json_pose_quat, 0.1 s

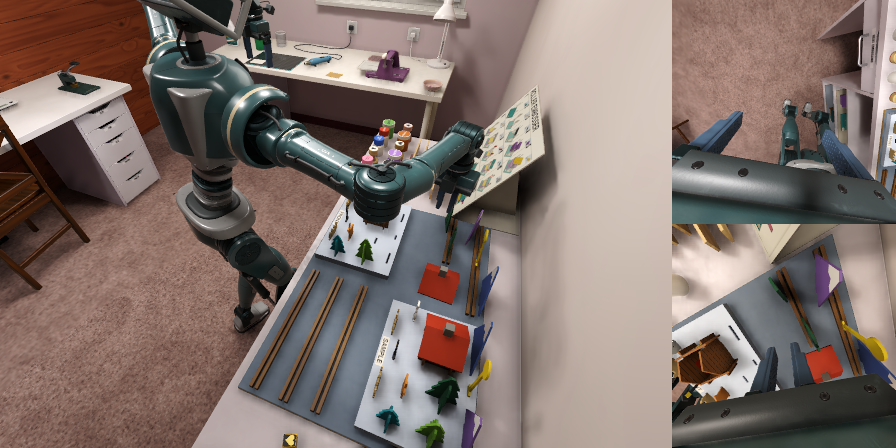R 370 -537 1010, 0 0 -100, 20 -98 1, 19. L 338 244 1201, 0 0 -100, 0 -100 0, 110. Base. Camera -296 -812 1601, 49 51 -71, 73 -69 0
{"right": {"position": [0.370, -0.537, 1.010], "rotation": [0.002, 0.995, 0.102, 0.002], "gripper": 0.019}, "left": {"position": [0.338, 0.244, 1.201], "rotation": [0.000, 1.000, 0.001, 0.000], "gripper": 0.110}, "base": [0.000, 0.000, 0.000]}

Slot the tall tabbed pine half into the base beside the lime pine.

{"right": {"position": [0.363, -0.581, 0.998], "rotation": [0.006, 0.980, 0.201, 0.003]}}
